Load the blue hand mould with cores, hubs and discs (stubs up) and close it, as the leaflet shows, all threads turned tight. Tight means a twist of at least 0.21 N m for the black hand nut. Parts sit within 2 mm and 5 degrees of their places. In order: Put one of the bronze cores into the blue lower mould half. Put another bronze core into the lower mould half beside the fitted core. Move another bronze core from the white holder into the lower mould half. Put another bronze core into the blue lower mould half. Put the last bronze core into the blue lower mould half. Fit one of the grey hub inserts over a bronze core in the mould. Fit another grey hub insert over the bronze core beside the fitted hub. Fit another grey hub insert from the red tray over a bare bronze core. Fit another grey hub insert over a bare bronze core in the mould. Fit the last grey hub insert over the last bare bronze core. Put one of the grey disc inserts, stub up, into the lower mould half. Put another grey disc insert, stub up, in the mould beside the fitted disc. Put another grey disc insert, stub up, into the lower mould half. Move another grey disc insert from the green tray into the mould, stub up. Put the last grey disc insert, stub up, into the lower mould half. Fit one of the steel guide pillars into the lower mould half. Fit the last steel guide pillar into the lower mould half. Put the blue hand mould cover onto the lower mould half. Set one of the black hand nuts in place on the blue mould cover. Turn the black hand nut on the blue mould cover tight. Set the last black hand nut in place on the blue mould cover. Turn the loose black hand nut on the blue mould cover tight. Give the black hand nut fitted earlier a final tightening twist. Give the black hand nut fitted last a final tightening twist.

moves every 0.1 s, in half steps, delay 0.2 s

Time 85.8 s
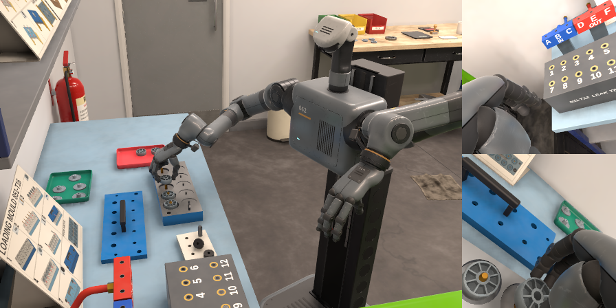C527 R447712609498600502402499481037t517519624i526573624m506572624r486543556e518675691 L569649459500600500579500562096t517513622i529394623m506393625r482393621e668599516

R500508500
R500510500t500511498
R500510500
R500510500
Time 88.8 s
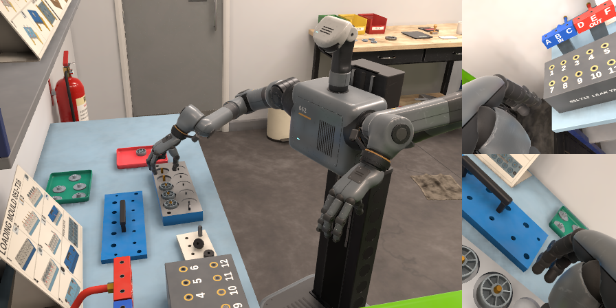C527 R445707620497600503406498467056t517510624i527582625m506583625r487541566e525669698 L569649459500600500579500562096t517513622i529394623m506393625r482393621e668599516

R473498597500464500500
R475500598500464500500
R477502599501464498500
R475506598501464498500
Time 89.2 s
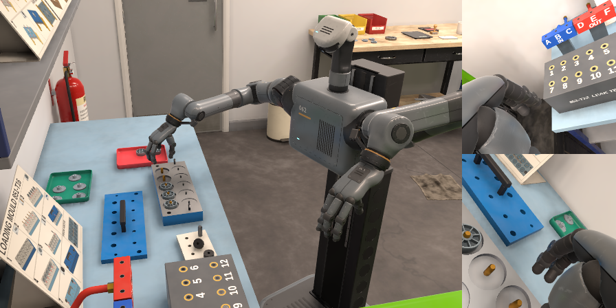C527 R439707642498600501418499442056t517510624i527582625m506583625r487541566e534662705 L569649459500600500579500562096t517513622i529394623m506393625r482393621e668599516

R475510598501464498500
R476516596501464498500
R476522596501464498500
R475528598503464499500
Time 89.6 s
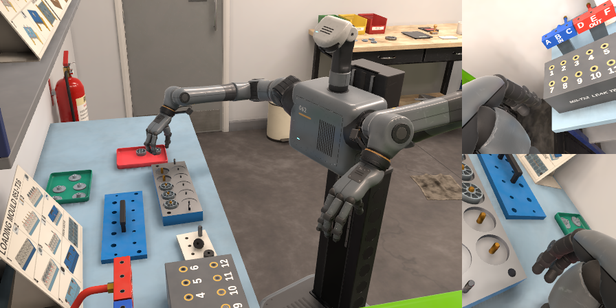C527 R434709664499600500437499422056t517510624i527582625m506583625r487541566e534661705 L569648459500600500579500562096t517513622i529394623m506393625r482393621e668599516

R477532595503464499500
R482534577502470501500
R487534555502480501500
R495532533503490499500
